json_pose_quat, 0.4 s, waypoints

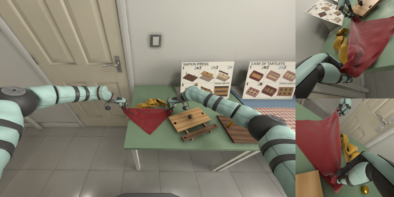R 613 -155 58, 0 0 -100, 57 82 0, 0, tips 12 31 106, 20 39 105, 6 42 107. L 612 168 59, 0 0 -100, -58 82 0, 0, tips 13 -37 105, 22 -41 105, 6 -39 105. Base. Head 0 34. Camera 153 0 569, 74 0 -67, 0 -100 0
{"right": {"position": [0.613, -0.155, 0.058], "rotation": [0.002, -0.299, -0.954, 0.000], "gripper": 0.000, "thumb": [0.012, 0.031, 0.106], "index": [0.020, 0.039, 0.105], "middle": [0.006, 0.042, 0.107]}, "left": {"position": [0.612, 0.168, 0.059], "rotation": [0.000, 0.302, -0.953, 0.000], "gripper": 0.000, "thumb": [0.013, -0.037, 0.105], "index": [0.022, -0.041, 0.105], "middle": [0.006, -0.039, 0.105]}, "base": [0.000, 0.000, 0.000], "head": [0.001, 0.599]}

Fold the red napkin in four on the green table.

{"right": {"thumb": [0.013, 0.044, 0.102], "index": [0.018, 0.035, 0.103], "middle": [0.005, 0.035, 0.104]}, "left": {"position": [0.610, 0.164, 0.058], "thumb": [0.013, -0.044, 0.102], "index": [0.020, -0.041, 0.104], "middle": [0.005, -0.040, 0.103]}, "head": [0.001, 0.596]}
